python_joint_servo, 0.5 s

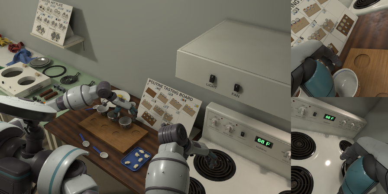R joints 109 122 -55 132 -100 92 -121, 341 -639 327, -1 0 -100, 63 -78 0, 119, tips 21 -14 152, 30 130 154, 6 130 155. L joints 92 26 -62 97 68 -71 3, 745 -81 91, 0 0 -100, -50 87 0, 91, tips 21 -2 153, 34 -113 155, 9 -113 154. Torso joints 454. Camera -456 -780 1248, 74 34 -58, 41 -91 -1
right.servo_j([1.903, 2.126, -0.962, 2.295, -1.753, 1.601, -2.105])
right.gripper.move(0.119)
right.move_thumb(0.021, -0.014, 0.152)
right.move_index(0.030, 0.130, 0.154)
right.move_middle(0.006, 0.130, 0.155)
left.servo_j([1.606, 0.449, -1.082, 1.694, 1.191, -1.245, 0.046])
left.gripper.move(0.091)
left.move_thumb(0.021, -0.002, 0.153)
left.move_index(0.034, -0.113, 0.155)
left.move_middle(0.009, -0.113, 0.154)
torso.move(0.454)

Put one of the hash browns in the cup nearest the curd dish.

right.servo_j([1.902, 2.126, -0.962, 2.295, -1.753, 1.601, -2.104])
left.servo_j([1.667, 0.444, -1.067, 1.694, 1.238, -1.290, 0.063])
